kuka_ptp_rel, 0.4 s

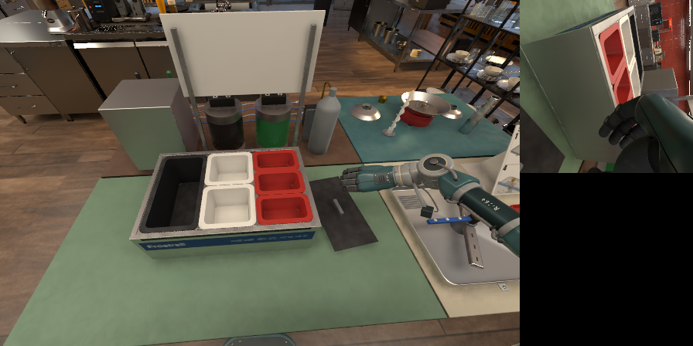R joints 34 70 -45 84 -52 56 54, 543 -328 199, 58 16 -80, -18 98 7, 36, tips 15 21 124, 21 73 125, 4 72 125, -12 72 121, -28 75 109. Torso joints 804. Base. Head -2 49. Camera 135 -10 742, 66 -2 -75, -3 -100 0

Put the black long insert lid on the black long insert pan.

PTP_REL {A1 -0.07, A2 0.12, A3 0.01, A4 0.21, A5 0.02, A6 -0.12, A7 0.05}
GRIP(36.0)
SET_base({forward 23.1, left -11.3, turn_left 0.03})
